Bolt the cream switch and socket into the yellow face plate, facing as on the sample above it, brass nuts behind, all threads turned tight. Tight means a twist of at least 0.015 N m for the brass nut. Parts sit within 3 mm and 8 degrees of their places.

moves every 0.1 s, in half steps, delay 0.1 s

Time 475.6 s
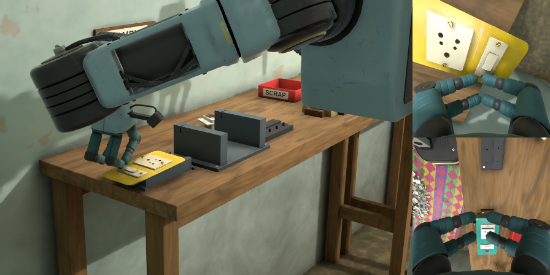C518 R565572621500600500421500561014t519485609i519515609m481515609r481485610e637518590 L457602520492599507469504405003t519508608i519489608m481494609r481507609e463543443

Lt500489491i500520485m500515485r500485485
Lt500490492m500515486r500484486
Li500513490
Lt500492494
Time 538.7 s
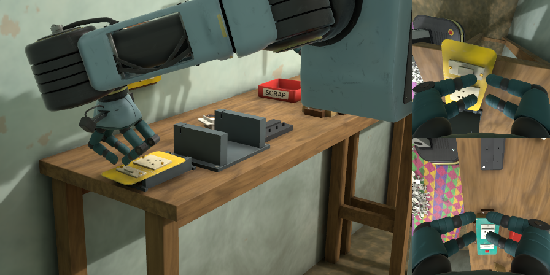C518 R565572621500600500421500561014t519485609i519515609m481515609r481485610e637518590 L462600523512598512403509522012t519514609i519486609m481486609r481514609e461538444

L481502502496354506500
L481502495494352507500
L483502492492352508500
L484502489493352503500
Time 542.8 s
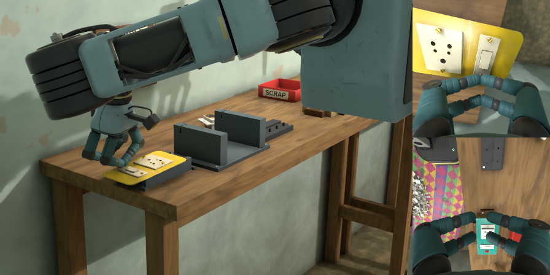C518 R565572621500600500421500561014t519485609i519515609m481515609r481485610e637519590 L458602523496599512427505431000t519506608i519494609m481495607r481505608e461539443

L526502515509656496500
L529502511508658494500
L530502504508658492500
L529502501504658494500
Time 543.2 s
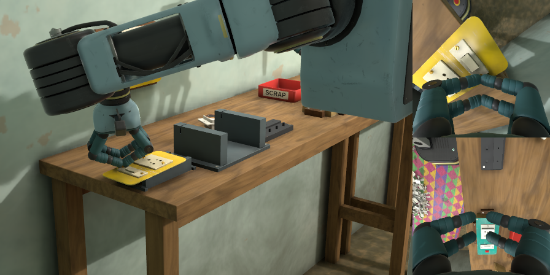C518 R565572621500600500421500561014t519485609i519515609m481515609r481485610e637519590 L462602524509599513400509501000t519506608i519494609m481495607r481505608e461538444

L528502494504656498500
L526502489505656502500
L521502484507656506500
L518502481510658509500e494484487
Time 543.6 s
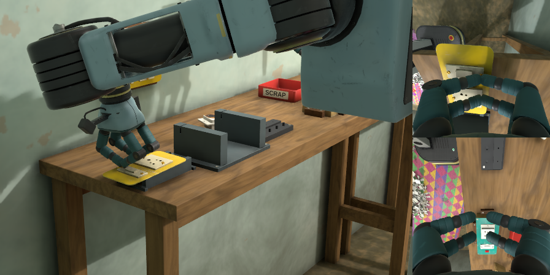C518 R565572621500600500421500561014t519485609i519515609m481515609r481485610e637519590 L465602522516599504436507577000t519505608i519493609m481495607r481505608e461537447

L513502479515658509500
L507504477516658506500
L503504477515656504500
L497504477512656503500
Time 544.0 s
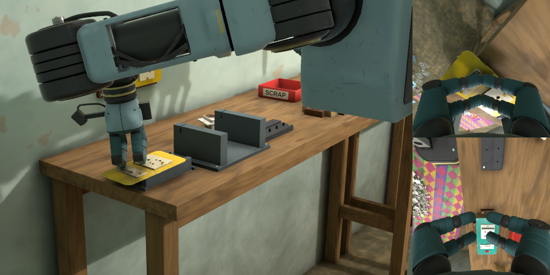C518 R565572621500600500421500561014t519485609i519515609m481515609r481485610e637519590 L466602517513599499528498596000t519506608i519494609m481495607r481505608e460535446

L491504480510656502500
L488504483507650501500
L492502491504610500500
hold
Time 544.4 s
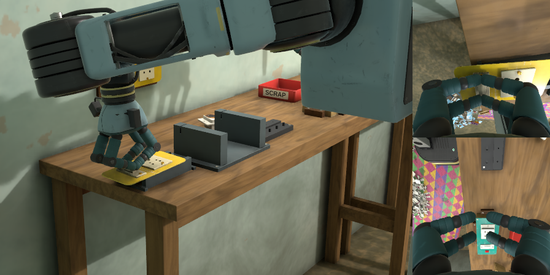C518 R565572621500600500421500561014t519485609i519515609m481515609r481485610e637519590 L464602514509599494585495552000t519506609i519494608m481495607r481505608e460534445

L501502502500528500500
L503502503500510500500
hold
hold
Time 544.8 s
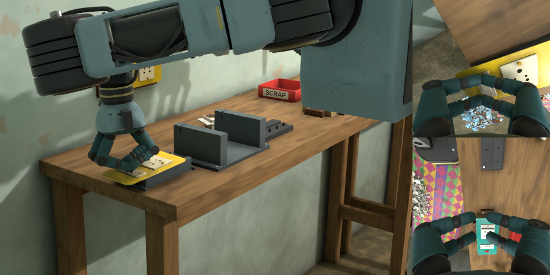C518 R565572621500600500421500561014t519485609i519515609m481515609r481485610e637519590 L464602514509599494589495546000t519506609i519494608m481495607r481505608e460534446

hold
hold
Lt500489491i500516485m500514487r500485487
L504502500t500495496i500509493m500507494r500492494
L502500499500498500500t500501500i500499500m500499500r500501500
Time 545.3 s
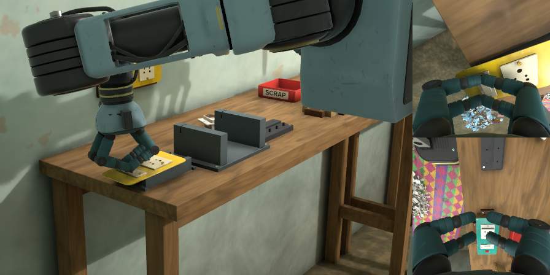C518 R565572621500600500421500561014t519485609i519515609m481515609r481485610e637519590 L464602514509599494589495546000t519506609i519494608m481495608r481505608e460534446

L504496500498484501500t500503500i500497500m500498500r500502500
L505490502496472502500t500506500i500494500m500495500r500506500
L503490503498474501500t500507500i500493500m500493500r500507500
L503494503
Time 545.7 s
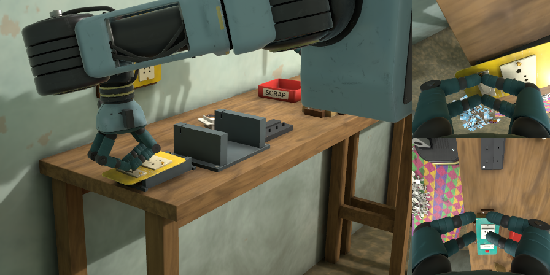C518 R565572621500600500421500561014t519485609i519515609m481515609r481485610e637519590 L464601514509599494584496555006t519511609i519489609m481491608r481510609e460533445

L503498503501492502500m500495501
hold
Lr500501500
L503502501
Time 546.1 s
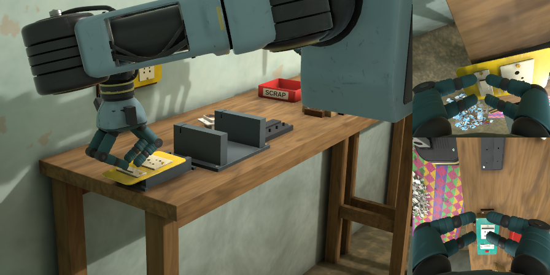C518 R565572621500600500421500561014t519485609i519515609m481515609r481485610e637519590 L464600514509599495582496557012t519514609i519486609m481486609r481514609e460533445

L503502501499492498500
L505502507497454499500
L510500513497412497500
L512500519494378496500
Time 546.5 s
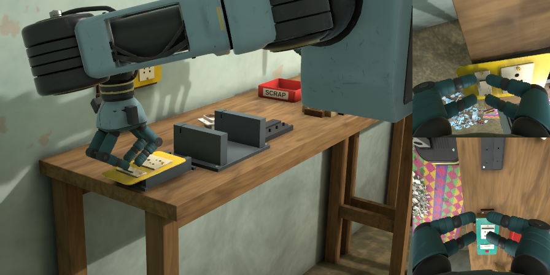C518 R565572621500600500421500561014t519485609i519515609m481515609r481485610e637519590 L465600515511599496569496573012t519514609i519486609m481486609r481514609e460534445

L511500521492362497500e500504485
L508500523486356497500
L504500524483354496500
L500500526484354494500
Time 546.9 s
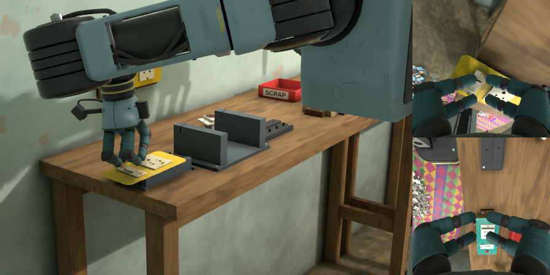C518 R565572621500600500421500561014t519485609i519515609m481515609r481485610e637518590 L466600519515599499488502599012t519514609i519486609m481486609r481514609e460535447

L495502524486354493500
L492502521490354491500
L488502516492354492500
L484500514496352495500
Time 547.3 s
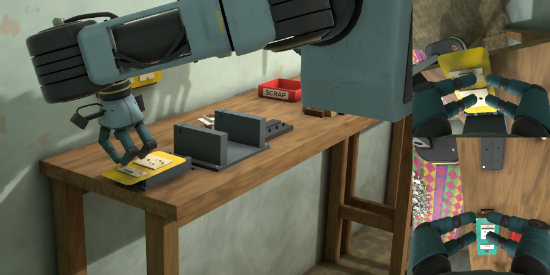C518 R565572621500600500421500561014t519485609i519515609m481515609r481485610e637518590 L464600522517598506426509567012t519514609i519486609m481486609r481514609e460536446

L481502511497352499500
L481502506497352503500
L481502502497354508500
L481502495495352509500e499498472
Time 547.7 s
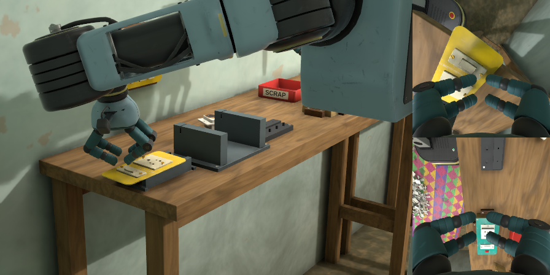C518 R565572621500600500421500561014t519485609i519515609m481515609r481485610e637518590 L461600523507599514401508491012t519514609i519486609m481486609r481514609e461538443

L482502493492352508500
L484502488493352503500
L487502486495358498500
L493506488497388497500
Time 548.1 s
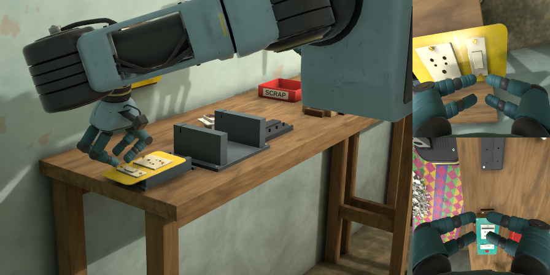C518 R565572621500600500421500561014t519485609i519515609m481515609r481485610e637518590 L457600522494599510438504422012t519514609i519486609m481486609r481514609e461538443

L496512491497422499500
L498510496498456501500
hold
L503504501500492500500
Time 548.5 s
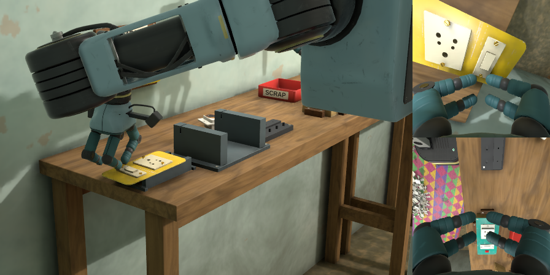C518 R565572621500600500421500561014t519485609i519515609m481515609r481485610e637518590 L456602520491599507469504405012t519514609i519486609m481486609r481514609e461540444

hold
hold
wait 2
Lt500495500i500505500m500505500r500495500
L502502499
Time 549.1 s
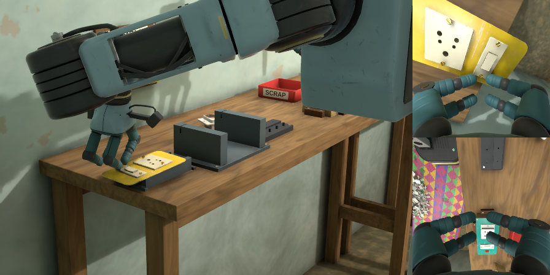C518 R565572621500600500421500561014t519485609i519515609m481515609r481485610e637518590 L456602520492599507469504405010t519513609i519486609m481486609r481513609e461540444

hold
Lt500495500i500505500m500505500r500495500
Lt500495500i500505500m500505500r500495500
Lm500505500r500495500
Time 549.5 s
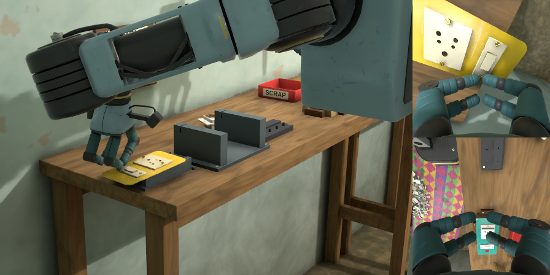C518 R565572621500600500421500561014t519485609i519515609m481515609r481485610e637518590 L456602520492599507469504405000t519507609i519492609m481492609r481507609e461540443

Lt500498499i500503498m500503498r500497498
Lt500494495i500510492m500510492r500490492
Lt500491493i500513489m500513489r500487489
hold
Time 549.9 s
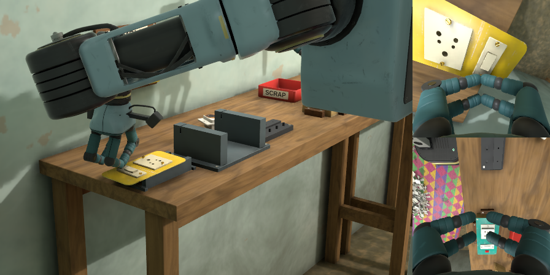C518 R565572621500600500421500561014t519485609i519515609m481515609r481485610e637518590 L456602520492599507469504405000t519505609i519493609m481495608r481505608e461540443

Li500513489
Li500514489m500512490r500488490
Lt500491493
Li500514488m500513489r500487489
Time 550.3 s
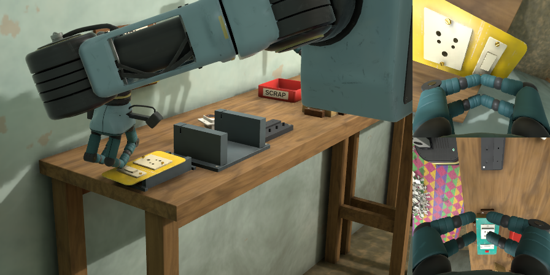C518 R565572621500600500421500561014t519485609i519515609m481515609r481485610e637518590 L456602520492599507469504405000t519505609i519493609m481495608r481505608e461540443

Lt500491492i500515488
hold
L505502502t500490492i500515487m500514488r500487488
Lr500486488
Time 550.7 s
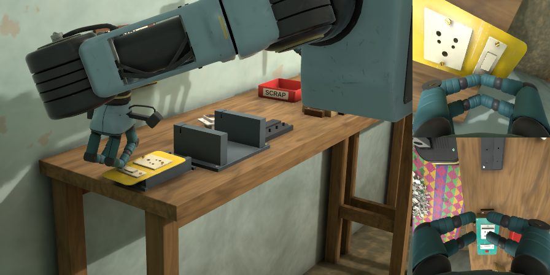C518 R565572621500600500421500561014t519485609i519515609m481515609r481485610e637518590 L456602520492599507469504405000t519505609i519493609m481495608r481505608e461540443

L506502504t500490491i500516486
Lm500514487r500486487
Lt500489490i500517484m500515486r500485486
hold
